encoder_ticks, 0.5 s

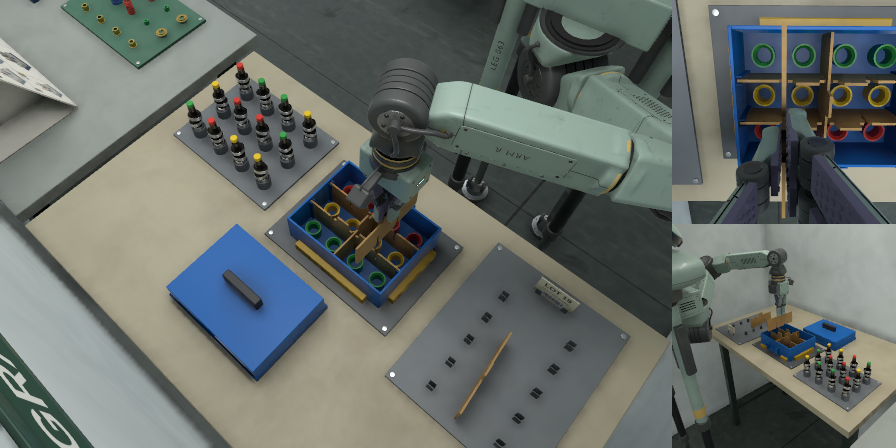R joints -50 114 69 115 59 97 -65, 599 -103 170, 0 0 -100, -13 -99 0, 2. Torso joints 583. Base. Camera 973 79 890, -38 -29 -88, -57 82 -2
1483,3346,2833,3359,2723,3153,1313,2,583,0,0,2048

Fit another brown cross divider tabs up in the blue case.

1481,3310,2896,3412,2780,3098,1297,0,582,0,0,2048
